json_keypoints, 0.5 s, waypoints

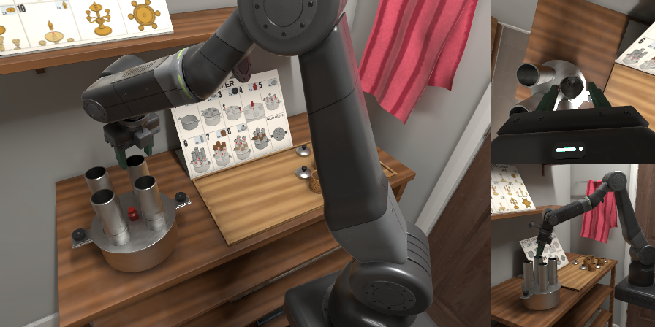R 514 372 255, 26 14 -96, 49 -87 1, 60. Base. Camera -124 322 703, 73 -27 -63, -35 -94 -1
{"arm": {"points": [482.5, 355.5, 369.3, 494.3, 407.2, 254.5, 533.4, 337.3, 254.9]}, "base": [0.0, 0.0, 0.000]}

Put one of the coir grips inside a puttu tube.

{"arm": {"points": [475.0, 263.9, 388.5, 483.1, 322.7, 273.5, 529.7, 237.9, 274.2]}, "base": [0.1, -0.2, 0.000]}
